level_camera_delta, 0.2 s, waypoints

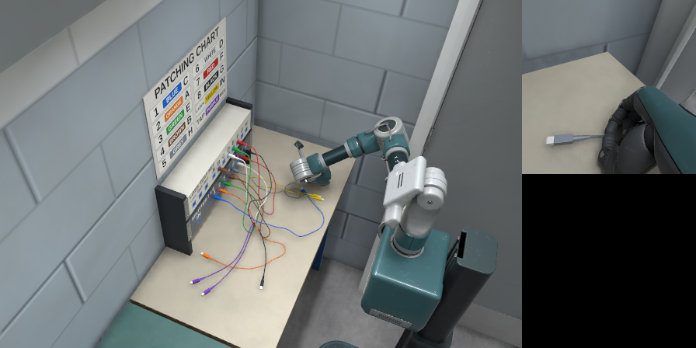R 260 1349 1288, -12 88 46, 97 0 25, 0, tips 18 39 106, 19 50 108, 6 45 65, -10 42 57, -22 41 52. Base. Camera 1345, 3 72 69, 100 -4 0

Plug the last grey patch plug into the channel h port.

R502501498500505500500t500504498i501495497m500500500r500500500l501499501 B500500500
